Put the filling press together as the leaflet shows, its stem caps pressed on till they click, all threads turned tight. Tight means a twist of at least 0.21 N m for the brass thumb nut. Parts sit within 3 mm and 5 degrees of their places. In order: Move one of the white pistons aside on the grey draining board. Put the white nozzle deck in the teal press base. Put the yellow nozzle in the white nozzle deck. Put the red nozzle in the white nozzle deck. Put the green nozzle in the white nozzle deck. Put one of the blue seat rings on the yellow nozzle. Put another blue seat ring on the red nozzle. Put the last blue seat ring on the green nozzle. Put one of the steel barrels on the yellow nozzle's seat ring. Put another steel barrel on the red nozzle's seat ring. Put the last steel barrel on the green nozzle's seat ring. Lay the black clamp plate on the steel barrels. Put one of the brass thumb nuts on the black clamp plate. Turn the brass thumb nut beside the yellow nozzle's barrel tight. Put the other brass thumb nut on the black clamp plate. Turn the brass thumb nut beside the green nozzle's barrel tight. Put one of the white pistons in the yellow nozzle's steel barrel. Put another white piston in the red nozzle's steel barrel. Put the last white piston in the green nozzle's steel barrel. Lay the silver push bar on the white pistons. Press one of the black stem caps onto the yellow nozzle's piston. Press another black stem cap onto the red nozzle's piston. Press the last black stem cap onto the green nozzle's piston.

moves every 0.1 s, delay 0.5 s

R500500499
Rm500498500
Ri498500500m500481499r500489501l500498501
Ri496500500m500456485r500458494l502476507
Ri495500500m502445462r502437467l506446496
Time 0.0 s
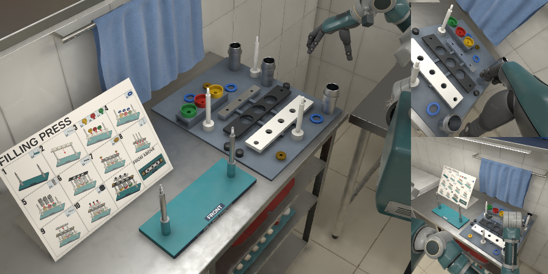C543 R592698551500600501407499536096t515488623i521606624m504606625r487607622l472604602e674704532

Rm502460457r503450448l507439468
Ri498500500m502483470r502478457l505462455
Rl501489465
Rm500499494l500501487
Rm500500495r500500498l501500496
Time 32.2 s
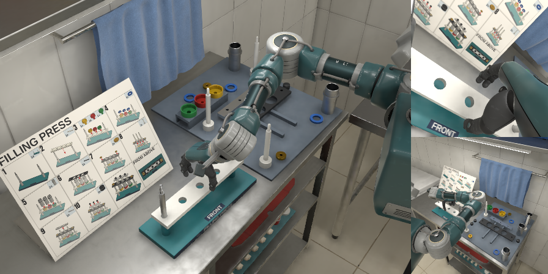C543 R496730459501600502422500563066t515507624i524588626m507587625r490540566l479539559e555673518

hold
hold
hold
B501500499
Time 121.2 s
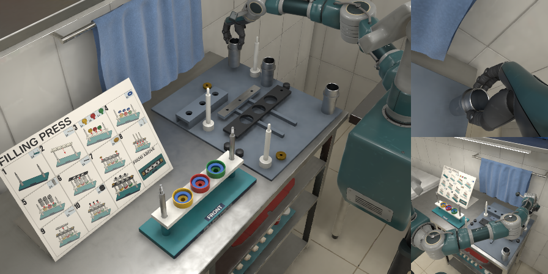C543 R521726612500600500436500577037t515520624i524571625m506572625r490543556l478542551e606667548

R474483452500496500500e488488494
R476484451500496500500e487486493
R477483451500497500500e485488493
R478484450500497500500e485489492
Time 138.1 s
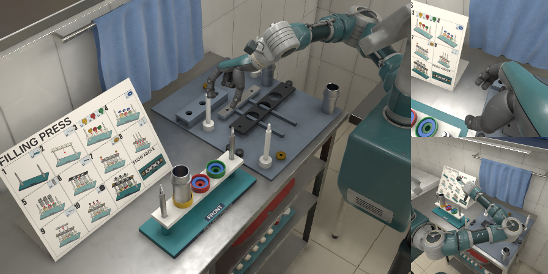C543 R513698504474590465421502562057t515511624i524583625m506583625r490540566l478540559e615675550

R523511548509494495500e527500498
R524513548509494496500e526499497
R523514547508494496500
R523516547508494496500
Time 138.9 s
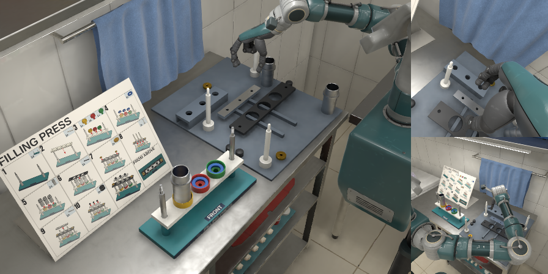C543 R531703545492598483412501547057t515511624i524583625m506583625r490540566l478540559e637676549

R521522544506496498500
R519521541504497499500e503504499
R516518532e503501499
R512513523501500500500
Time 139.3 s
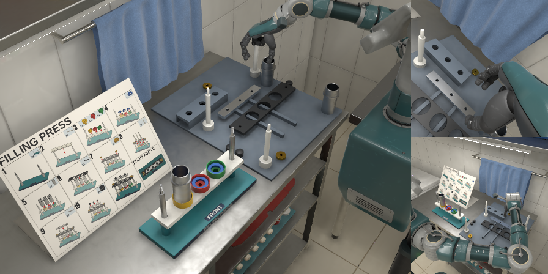C543 R541712568498600493408501539057t515511624i524583625m506583625r490540566l478540559e646679548

R506506511
hold
hold
hold
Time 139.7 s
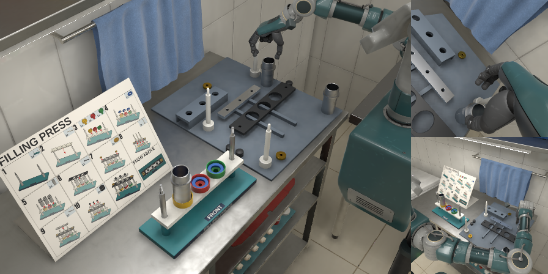C543 R549721587500600499406500534057t515511624i524583625m506583625r490540566l478540559e648680547

hold
hold
R500508500501500500500
R500518501t500503500i500497500m500497500
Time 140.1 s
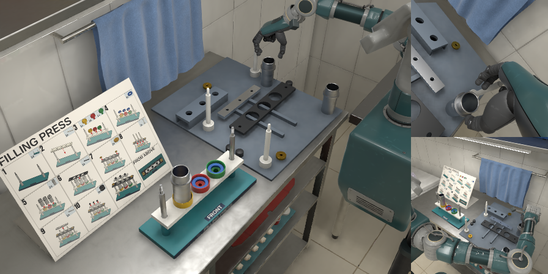C543 R551724592500600500406500534057t515511624i524583625m506583625r490540566l478540559e648681547

R501523500t500505500i500495500m500495500
R500520499t500505500i500495500m500495500
R500512498t500504500i500495500m500495500
R500504498t500504500i500495500m500495500
Rt500504500i500495500m500495500
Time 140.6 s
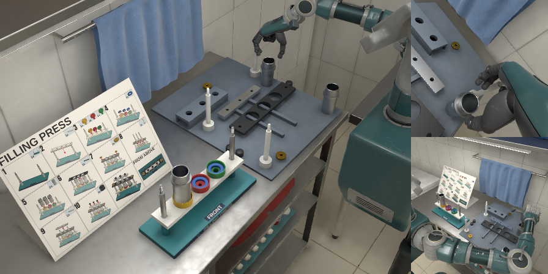C543 R551725592500600500406500534057t515511624i524583625m506583625r490540566l478540559e648681547

Rt500504500i500495500m500495500
Rt500504500i500501500m500501500
Rt500507499i499497500m500497499r500500499
Rt501516497i499493499m500493498r500500497l500500498
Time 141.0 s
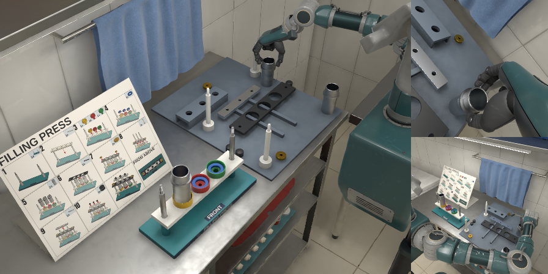C543 R551734593500600500406500534045t515517624i524577625m506576625r490540566l478540559e647684547

Rt502522495i499488498m500488497l501500497
Rr500500497
Rt502523494i499487497m500487496r500500497l501501498
R500497498r500500497l500500498
R500488497r500500497l500500498
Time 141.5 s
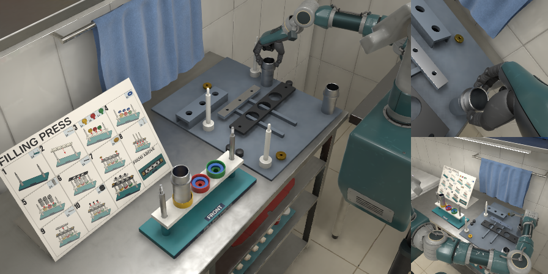C543 R551734593500600500406500534040t515520624i524574625m506574625r490540566l478540559e648684547

R498478495r500500497l500500498
R493470485
R487468473r500501498l500501498
R482472461
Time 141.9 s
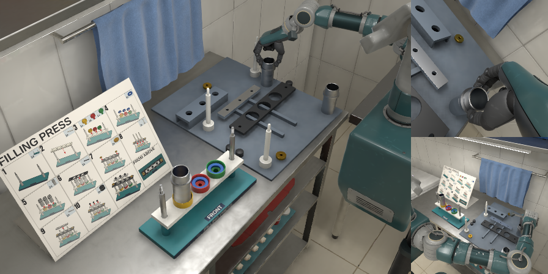C543 R551734593500600500406500534037t515521624i524573625m506573625r490540562l479540556e648684547

R479476455
R477480451r499501499l500501498
R476481451e486494504
R476483451e485494504
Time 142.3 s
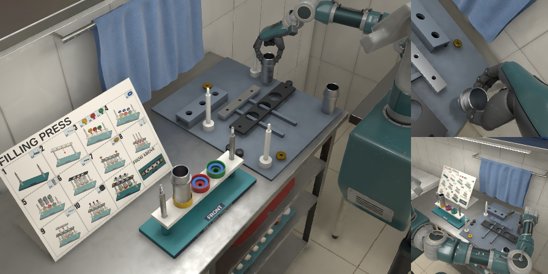C543 R550725589500600500406500534037t515521624i524572625m507573625r490540558l479540554e648681547

R476484451r500501499e479493505
R475485450
R475485450
R475485451
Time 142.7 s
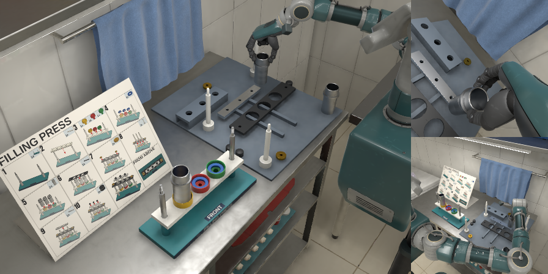C543 R543717573500600501406500534037t515521624i524572625m507573625r490541557l478541552e646680548

R475486451
R475487450
R475488449e460490499
R476490449
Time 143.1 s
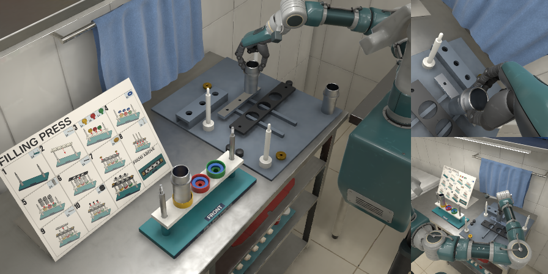C543 R533711552500600501406500534037t515521624i524572625m507573625r490542556l478542551e637677549

R477492449
R477494449
R477494449
R478495448e455492486
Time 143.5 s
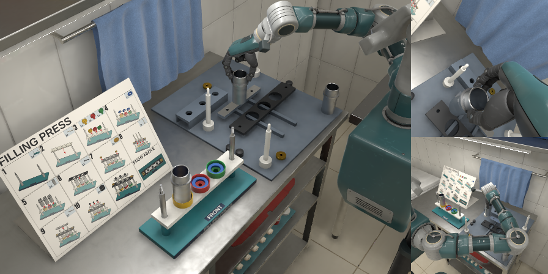C543 R523706532500600500406500534037t515521624i524572625m507573625r490542556l478542551e623675550

R479497447e456489483
R481499447
R482501447
R483503446
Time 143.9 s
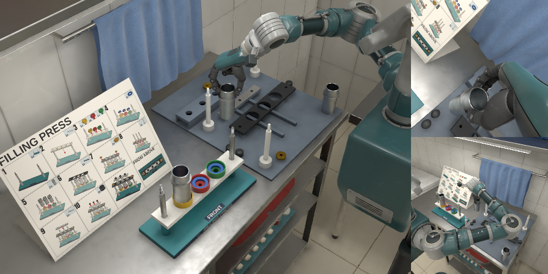C543 R512703508500600500406500534037t515521624i524572625m507573625r490542556l478542551e599671546

R483504446
R485505448
R487506451e466498469
R491507461e475498475
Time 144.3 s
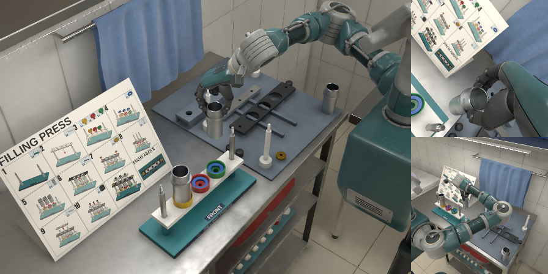C543 R504702487500600500406500534037t515521624i524572625m507573625r490542556l478542551e580667538

R494506472
R498503486500500501500
R500500495
hold
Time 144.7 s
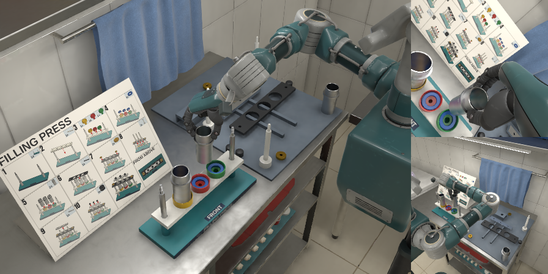C543 R498704467501600500406501534037t515521624i524572625m507573625r490542556l478542551e567667528

hold
hold
hold
R501500500t503523494r500501500
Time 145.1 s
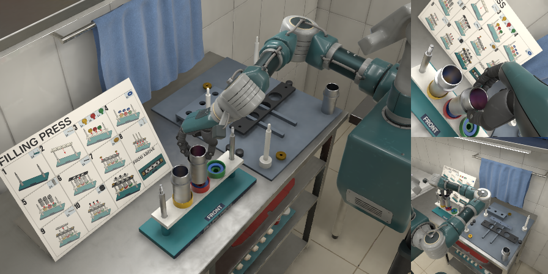C543 R495707455500600500406500534037t515521624i524572625m507573625r490542556l478542551e559667519

R501502500
R501504500501500499500
R501505500
R501504500
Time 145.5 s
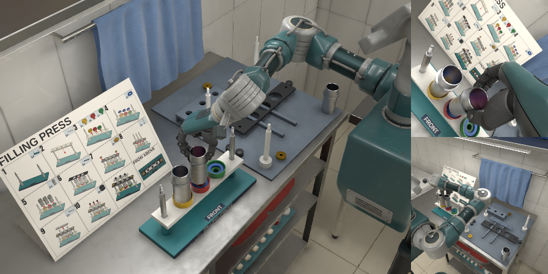C543 R495707455500600500406500534037t515521624i524572625m507573625r490542556l478542551e559667520

R501504500
R501503500
R501503499
R501503499
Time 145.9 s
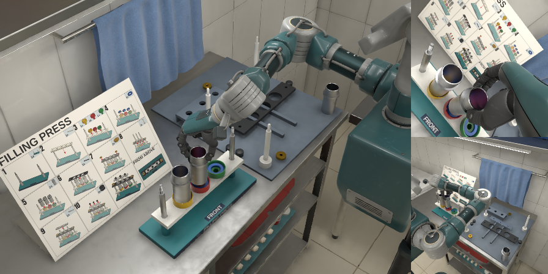C543 R495708455500600500406500534037t516521624i524572625m507572625r490543556l478542551e559667520

R501503499
R501502499
hold
hold
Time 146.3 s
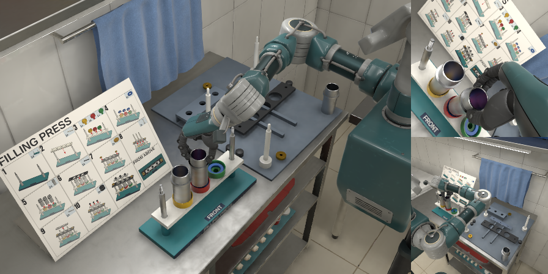C543 R496710456501600501406501534037t516521624i524572625m507572625r490543556l478542551e559669520

R500501499t501514497i499493499m499493498
R500502499t500502500i500499500m500499500
Rt500499500i500501500m500501500
Rt500499500i500502500m501502500
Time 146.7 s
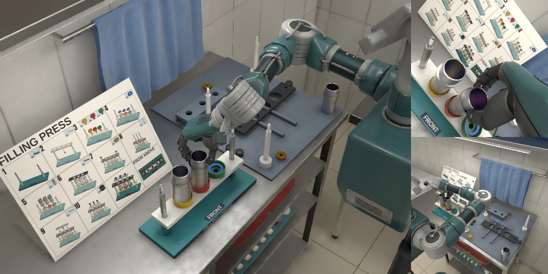C543 R496712456501600501406500534037t516521624i524572625m507572625r490543556l478542551e559669520

Rt500499500i500502500m500502500
Rt500498500i500502500m500502500
Rt500493500i500507500m500507500r500499502l500499502
Ri500506500m500506500r500497504l500499503
Rt499496500i499504500r500498506l501498506
Rr500499504l500499504
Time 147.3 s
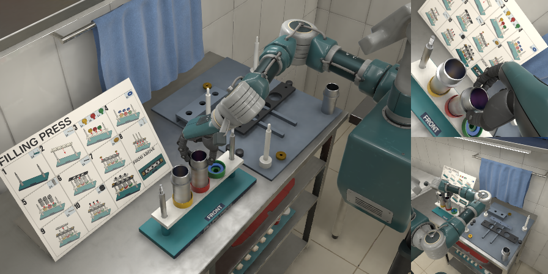C543 R496712456501600501406501534041t516518625i524575625m507575625r490543556l478542551e559670520

Rl500500503
Rr500500502l500500502
R501496499
R501487498r500500502
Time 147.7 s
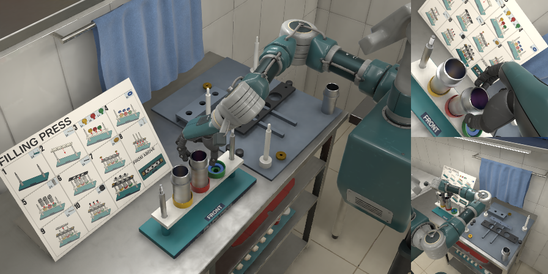C543 R496712456501600501406501534054t516512625i524581625m507581625r490540560l478540554e559670520

R502480501t500499500i500502500m500502500r500500502l501500501
R507480508500499500500r500500502
R514483519500497500500
R524486530500494499500l500499501e532496531
R530489538499491499500e543500537
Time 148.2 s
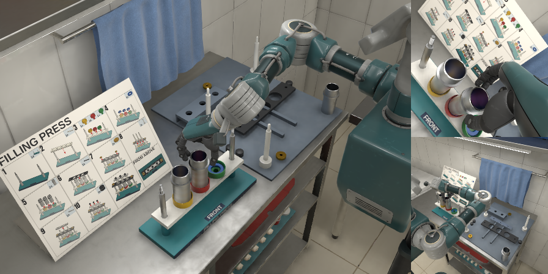C543 R496711456501600501406501534054t515512625i523581625m507581625r490540564l478540558e559669520

R535493540499489500500e551504538
R537498539500487500500
R538500538500486500500
R538503537500485499500
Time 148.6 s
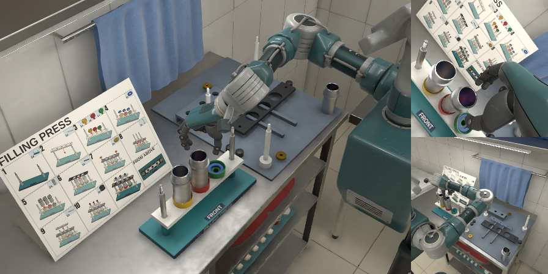C543 R499704461501600501405500531057t515511625i524583625m507583625r490540566l479540559e567666527

R538505536500484499500
R539507535499483500500
R539508535499483500500
R539509536500482500500
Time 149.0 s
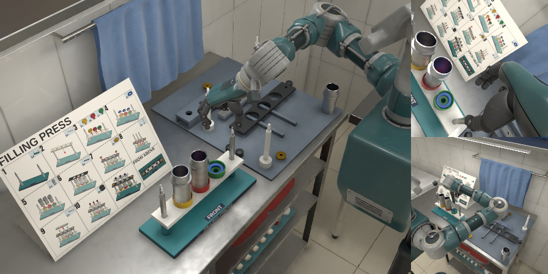C543 R512701477500600501402500518057t515511625i524583625m507583625r490540566l479539559e583668539

R538510536500482499500
R538511536500482499500e562504492
R537511536500482500500e558503489
R537512536500482500500e551502486
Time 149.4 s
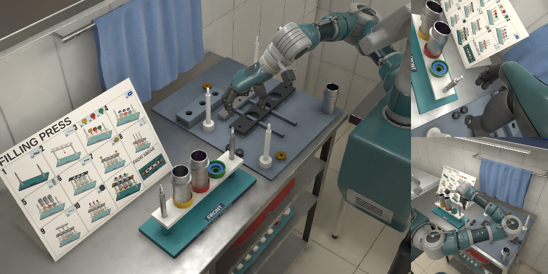C543 R528703493500600501400500495057t515511625i524583625m507583625r490540566l479539560e611675549

R537513536500482500500
R537513536500482500500
R538514536500483499500
R539512535500485499500
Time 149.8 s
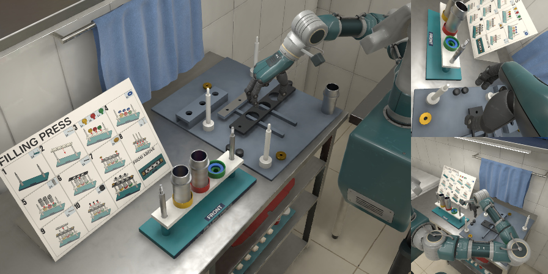C543 R544707509501600500405501469057t515511625i524583625m507583625r490540566l479539560e639679549

R540512533500486500500
R542512531501487500500
R544512529501488500500
R544511527500491499500e519497487
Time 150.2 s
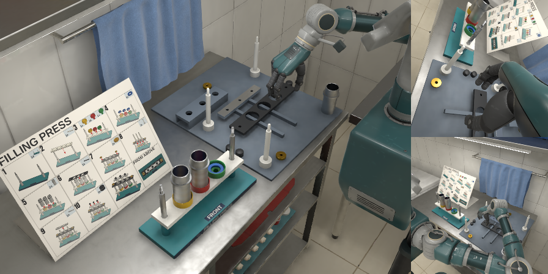C543 R559713525500600500416500446057t515511625i524583625m507583625r490540566l479539560e658679543

R544510524500494499500e519497486
R540509520
R531506515
R521503509
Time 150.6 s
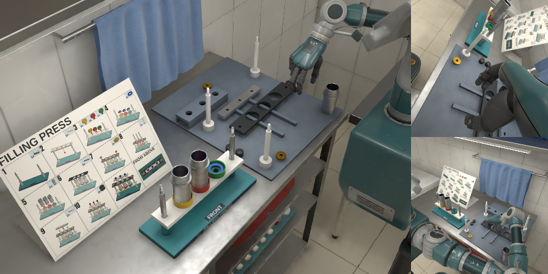C543 R576718540500600500429500430057t515511625i524583625m507583625r490540566l479539560e669677538

R510501503
hold
R499500498
hold
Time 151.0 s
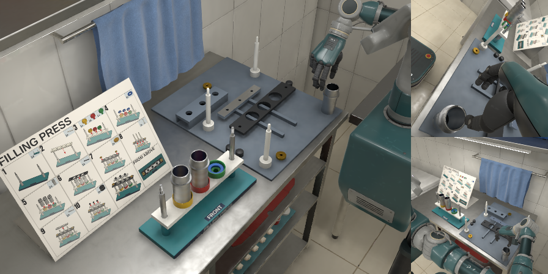C543 R593723551500600500435500424057t515511625i524583625m507583625r490540566l479539560e677675532

hold
R501510501
R502520503t500503500i500497500m500497500
R502524502t500505500i500495500m500495500
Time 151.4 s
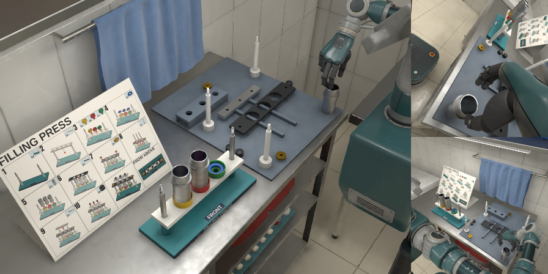C543 R599724554500600500435500424057t515511625i524583625m507583625r490540566l479539560e679674530

R501521500m500495500
R500513498t500504500i500495500m500495500
Rt500504500i500495500m500495500
Rt500504500i500495500m500495500
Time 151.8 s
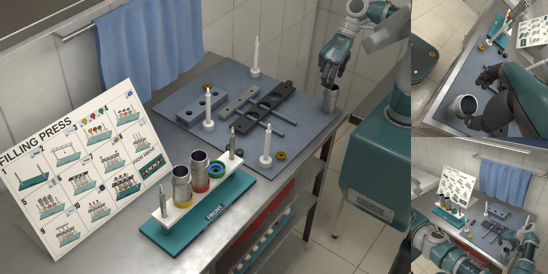C543 R599725554500600500435500424057t515511625i524583625m507583625r490540566l479539560e679674530

Rt500504500i500495500m500495500
Rt500505500i500495500m500499500
Rt500505499i500498499m500498499
Rt501513497i499494499m499494498r500500498l500501498
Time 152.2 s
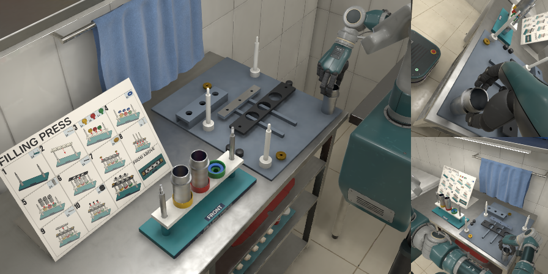C543 R599734555500600500435500424045t515516625i523577625m507577625r490540566l479539560e678674531

Rt501520495i499491498m499490497r500500497l501500497
Rt501515497i499492499m499492498l501501497
R500499499t501515497i499491498m500490497r500500497l501501497
R500498499r500500497
R499491498l500500498
